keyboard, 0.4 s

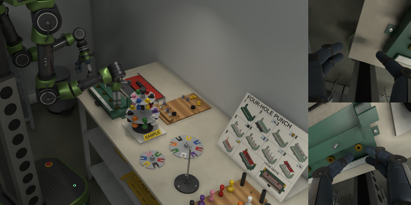R -178 1160 1611, 0 100 -4, 23 -4 -97, 22, tips 0 -20 145, 12 19 147, -12 18 146. L -392 1161 1890, -15 99 -3, 70 8 -71, 64, tips 0 41 146, 12 -40 147, -12 -40 146. Base. Camera 2038, 1 58 81, 100 -2 0

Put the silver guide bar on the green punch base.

R> d8 r19 s3 k1 e2 l1 L> d10 r16 s17 i12 e30 l11
